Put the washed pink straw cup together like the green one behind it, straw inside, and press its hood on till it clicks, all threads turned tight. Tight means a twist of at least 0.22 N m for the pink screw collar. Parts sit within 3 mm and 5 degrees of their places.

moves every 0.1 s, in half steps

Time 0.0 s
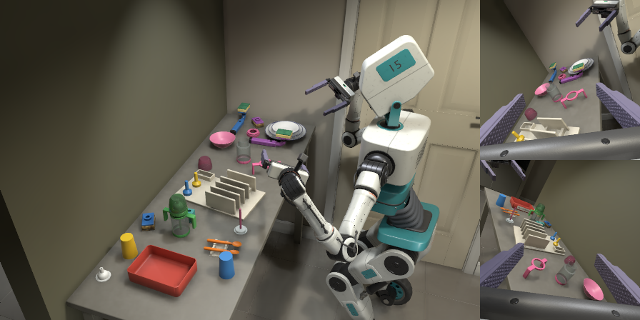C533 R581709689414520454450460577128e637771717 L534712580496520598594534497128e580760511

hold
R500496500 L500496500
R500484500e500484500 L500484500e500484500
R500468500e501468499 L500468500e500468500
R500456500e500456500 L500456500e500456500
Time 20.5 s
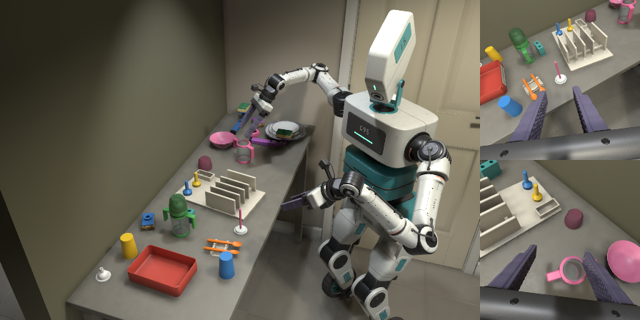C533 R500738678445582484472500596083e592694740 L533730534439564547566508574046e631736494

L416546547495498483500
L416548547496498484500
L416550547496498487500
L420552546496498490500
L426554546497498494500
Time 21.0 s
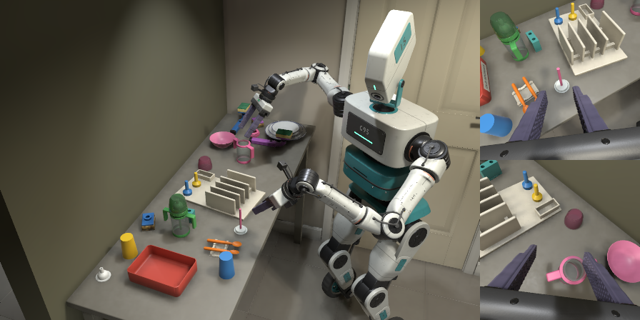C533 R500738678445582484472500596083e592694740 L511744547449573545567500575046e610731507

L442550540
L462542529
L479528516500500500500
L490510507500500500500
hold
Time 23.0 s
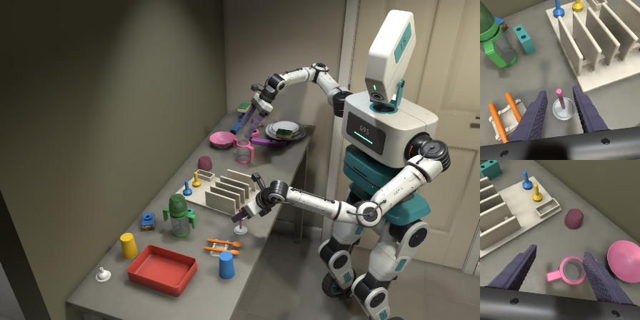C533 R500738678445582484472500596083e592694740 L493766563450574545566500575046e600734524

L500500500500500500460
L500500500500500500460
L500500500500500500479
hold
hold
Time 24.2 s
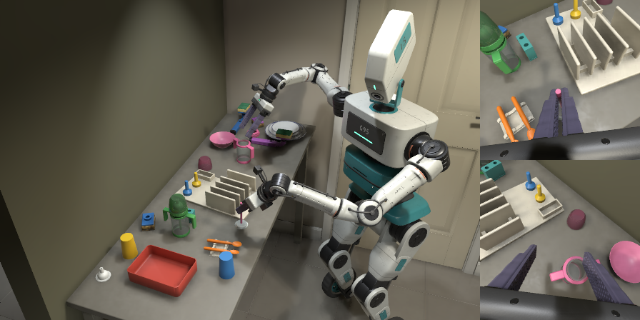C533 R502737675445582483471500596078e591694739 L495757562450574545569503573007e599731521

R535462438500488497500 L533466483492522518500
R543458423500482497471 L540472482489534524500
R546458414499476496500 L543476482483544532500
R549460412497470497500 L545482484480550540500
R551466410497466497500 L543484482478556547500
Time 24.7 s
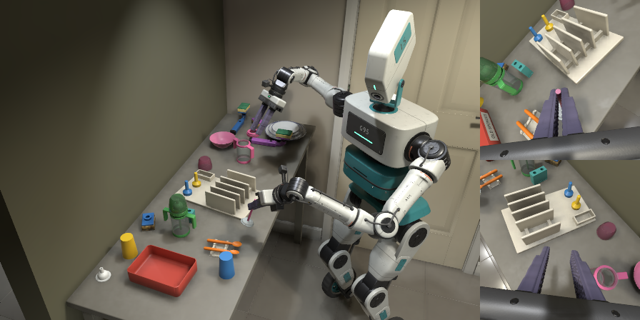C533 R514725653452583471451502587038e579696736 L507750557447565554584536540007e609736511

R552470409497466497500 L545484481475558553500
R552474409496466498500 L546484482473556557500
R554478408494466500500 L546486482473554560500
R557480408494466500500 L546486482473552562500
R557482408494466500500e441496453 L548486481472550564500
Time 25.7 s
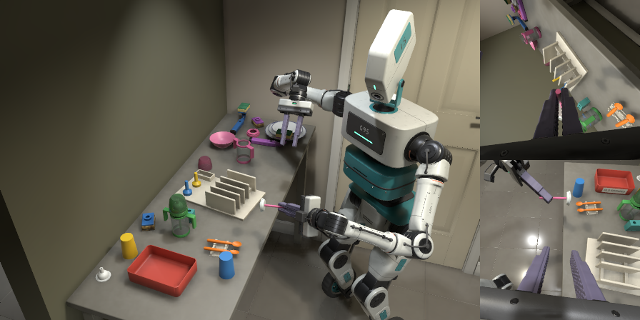C533 R544714601479577440408506539038e545696709 L533742546446532578485587453007e636749502

R557482408488468505500e456496431 L548486481474532575500
R557482408488468505500e462492432 L548486481474528575500
R555482409487470506500e467494425 L546486479472526577500
R555482409487472506500 L546486479474522578500
R554484410487474506500 L546486479475520580500
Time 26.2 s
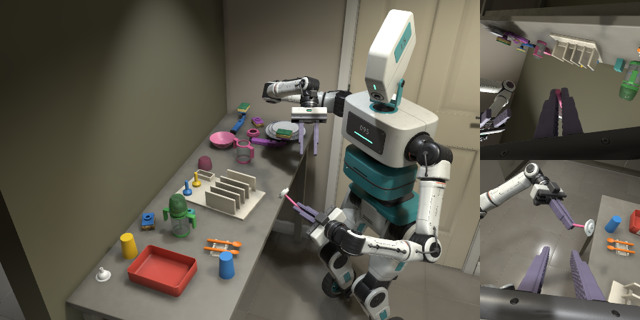C533 R560709576494569428401503511038e534694687 L546738540449513585424538448007e646756505

R552488409488478505500 L549486480475516580500
R547494409490484504500 L549484480475512580500
R538510414493490504500 L548484478480508576500
R526524422496494501500 L546486479481506569500
R511528441497498500500 L546488479485504557500
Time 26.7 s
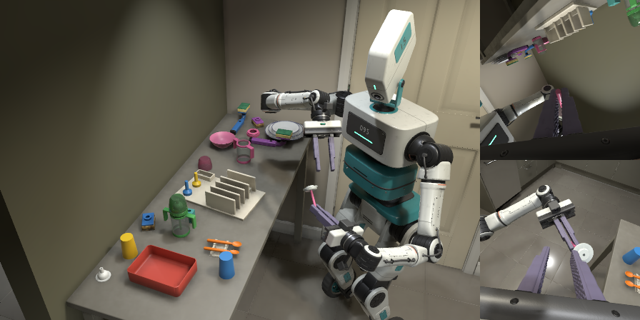C533 R570711552501565424400501499038e530695663 L559734534453496588417469455007e651762511

R502528460 L546488479489504545500
R498518480 L545490481493502531500
L539492483495500518500
L523496490
L506498497
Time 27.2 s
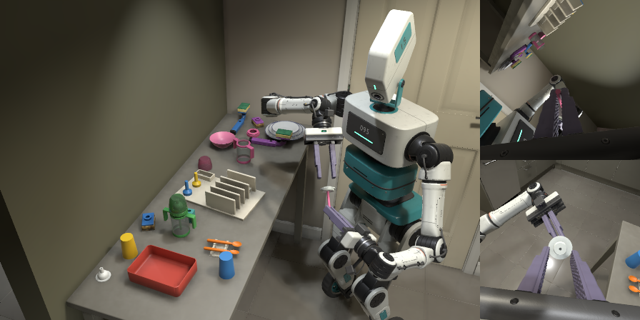C533 R570714548501564423400500499038e530697658 L569732530455491589425450457007e655764512

hold
hold
R501508489
R500518479
R501520475
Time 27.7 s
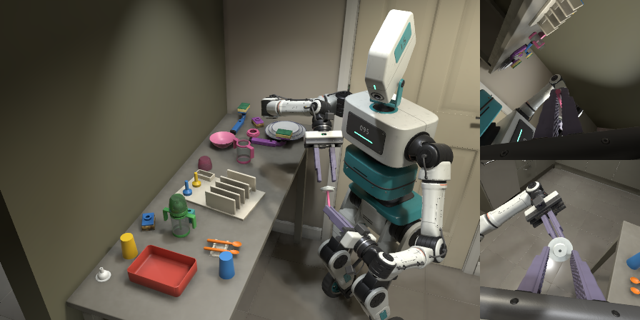C533 R570717545501564423400500499038e530698657 L568732530455491589424450457007e655763512

R500518476
R499516482
R501514486
R500508492
hold
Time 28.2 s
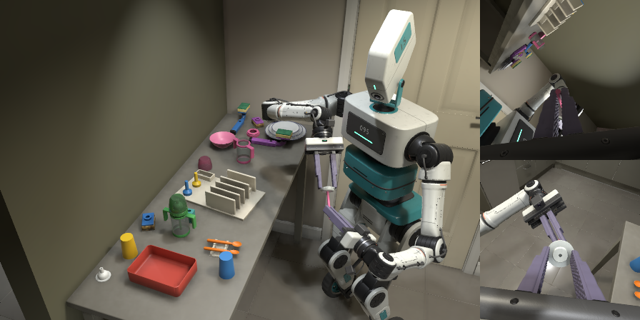C533 R570720541501564423400500499038e531700653 L568732530455491589424451457007e655763512

hold
R500500500500500500485
hold
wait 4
R501500499500500500494
hold
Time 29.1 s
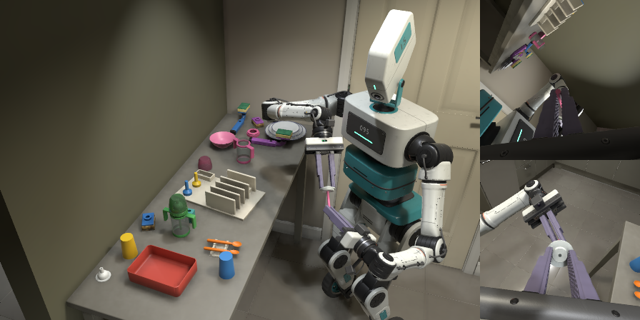C533 R570720542501564424400500500027e531700653 L569732530455491589424450457007e655763512

hold
L500500500500500500525
hold
hold
hold
hold
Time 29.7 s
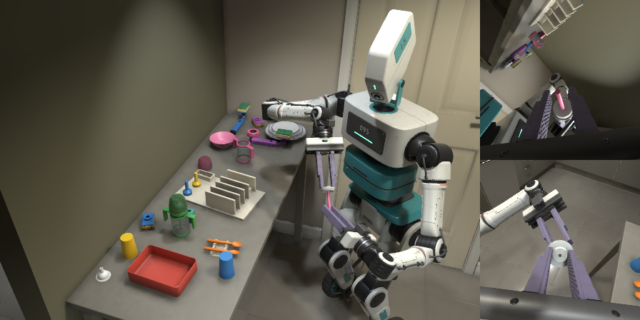C533 R570720541501564424400501499027e531700653 L569732530456491589424450457032e655763512

hold
L502500496
L511502476
L523504454
L525506447499498501500
R497500503503502500500 L522506450496498501500
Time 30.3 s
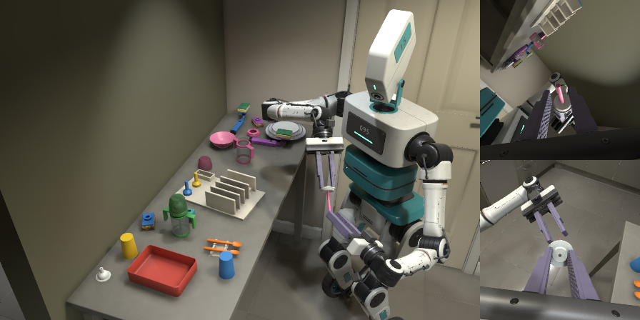C533 R570720541501564424400500499027e531700653 L572733522455491589425450457032e656761509

R491496517509512498500 L519506453487494501500
R483490532517524495500 L514506452476488503500
R481488542524532497500 L511508452463482504500e534474469
R478490544527538497500 L509510451453478505500
R478490541524538497500 L509512448445478505500
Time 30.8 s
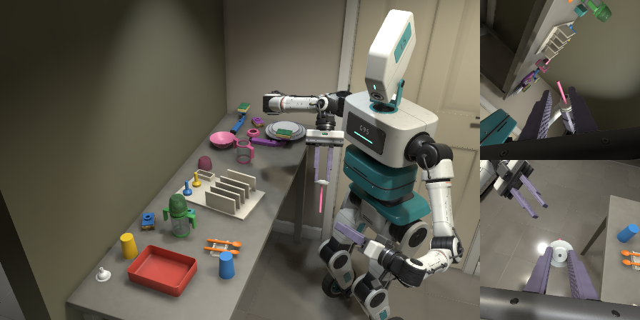C533 R566718550486576437403502523027e532690650 L576735508444513582432437463032e663755502

R481490536520532498500 L507512445440480503500
R490494522513518499500 L507512445439482501500
L508510444438486500500
L510508442436488496500
L510508442438490494500
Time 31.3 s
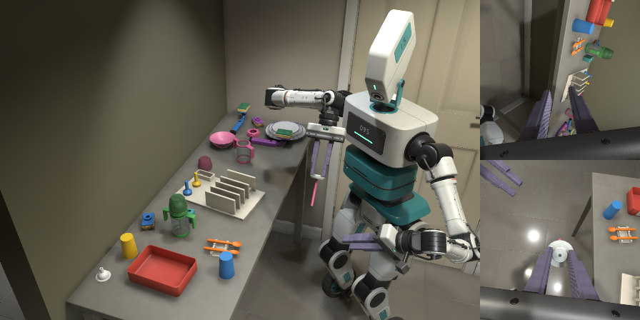C533 R563716555478582447407500538027e534683647 L578738493433553551436423496032e672746495

L511508441438492491500
L513508440438494489500
L513504440438496486500
L513504440438496483500
L516502440440498479500
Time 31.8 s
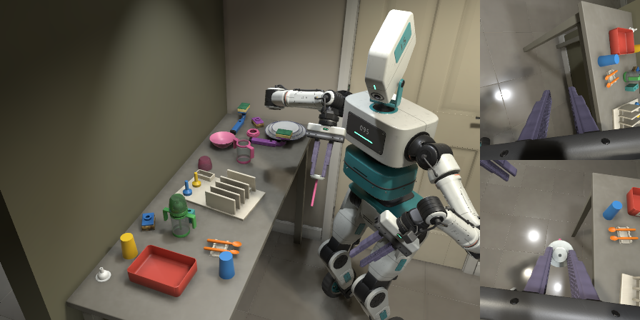C533 R563716555479582447407500538027e533683647 L581739478438577512429438532032e678734488

L517500438442500477500
L517500438443500473500
L518498440446500471500
L518496443454500474500e485468487
L517496447464500479500
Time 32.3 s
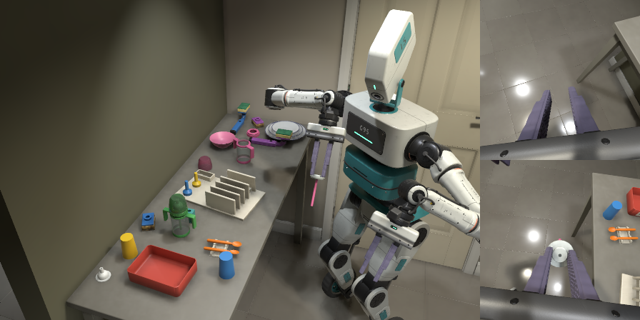C533 R563716555479582447407500538027e533684647 L587739459460584464418485555032e679719483

L514498450477500483500
L512498457486500488500
L507500475493500495500
hold
hold
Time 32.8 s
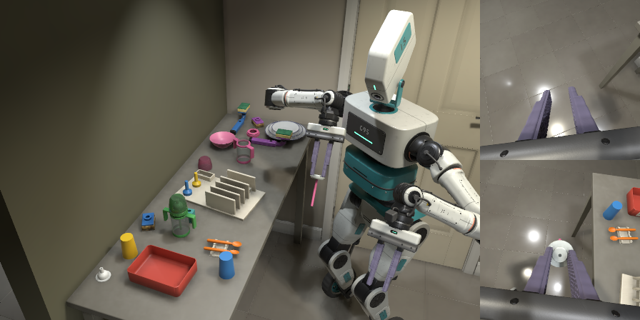C533 R563716555479582447407500537027e533684647 L589739450468582453418500557032e678718482

hold
hold
hold
B503500501
B512500506
B526500513
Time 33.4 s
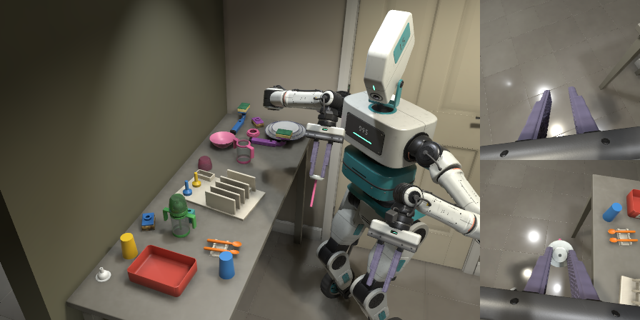C533 R562716554479582447407500537027e531684645 L589738449467582452417499556032e677718481

B539501519
B549501524
L500502497 B556501528
L501500499 B560502530
B561502530
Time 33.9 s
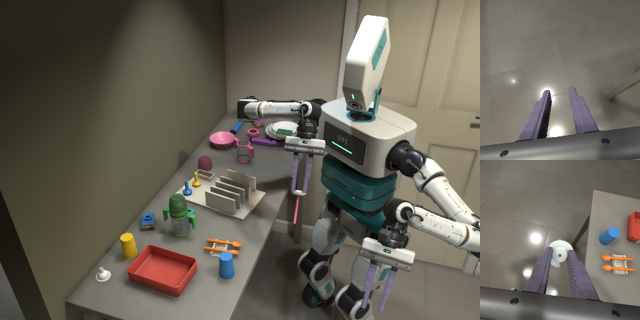C533 R542716530485582445404500527027e505684621 L580738429473582449412500547032e666717472

B558502529
B552501526
B544501522
B534500517
L500498503 B521500511
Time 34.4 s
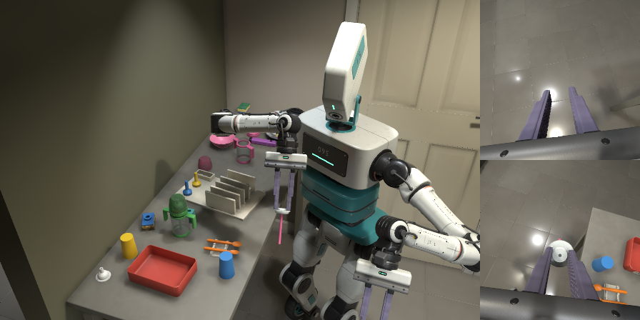C533 R528717510489582444402500519027e482684594 L574739412477582448408500539032e655717461

L500498503 B508500504
B501500496
B499500488
B501500480
R497502500 B503500472
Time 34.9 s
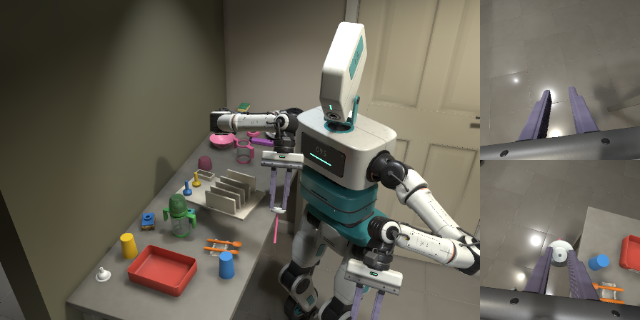C533 R524716511487582444403500522027e480684596 L566738412475582448410499543032e650718458

L497500500 B504500464
R499500501 B504500457
B504500451
R499500501 L499500501 B505500445
R499500501 B506500439
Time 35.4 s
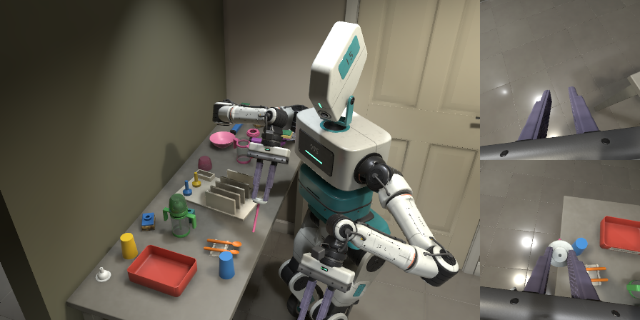C533 R510716525477582448408500540027e482684615 L532738420466582454419500559032e625718449

R499500501500502500500 B506500434
B506499429
L500498500 B506499425
B506500423
B507500421
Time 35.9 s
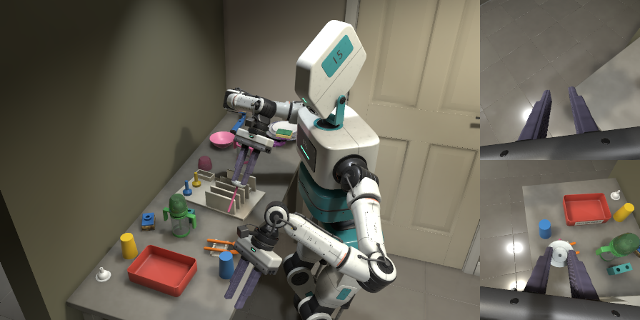C533 R493716550463582457424500565027e492684644 L485738443455582465439500579032e584718445

L500500500 B507499420
B507499419
B507500419
B507500420
B506499423
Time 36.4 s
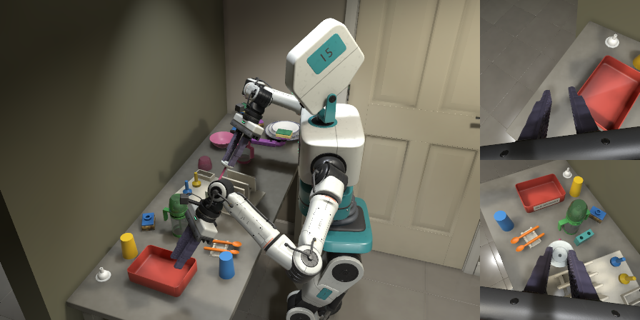C533 R484716581451582470448500585027e512684671 L444739482446582481466500594032e538718454

B506499426
B506500429
B506500434
B505500439
B505500444
